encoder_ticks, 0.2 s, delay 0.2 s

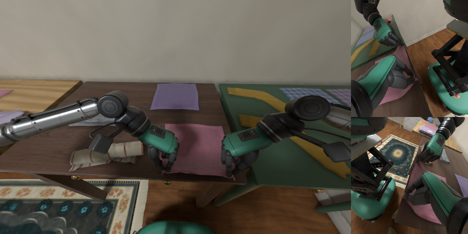R joints 90 77 -82 131 119 -67 -35, 322 -144 845, -31 1 -95, 6 100 -1, 0, tips 15 38 125, 16 54 126, 6 45 63, -10 43 56, -22 42 51. L joints 81 57 -72 129 105 -66 -17, 327 46 844, -27 -1 -96, -2 100 0, 0, tips 16 -37 125, 19 -53 126, 7 -45 63, -10 -43 56, -22 -42 51. Torso joints 154. Base. Head 3 32. Camera 195 5 1193, 69 4 -72, 5 -100 -1
3076,2922,1113,3535,3404,1290,1655,0,15,38,125,16,54,126,6,45,63,-10,43,56,-22,42,51,2967,2691,1229,3519,3239,1301,1849,0,16,-37,125,19,-53,126,7,-45,63,-10,-43,56,-22,-42,51,154,0,0,2048,2082,2411

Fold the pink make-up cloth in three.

3077,2913,1118,3521,3448,1253,1660,0,16,53,120,18,39,121,6,45,62,-11,43,56,-22,42,51,2978,2678,1219,3492,3312,1274,1850,0,17,-52,120,19,-38,120,7,-45,62,-10,-43,56,-22,-42,51,154,0,0,2048,2082,2411
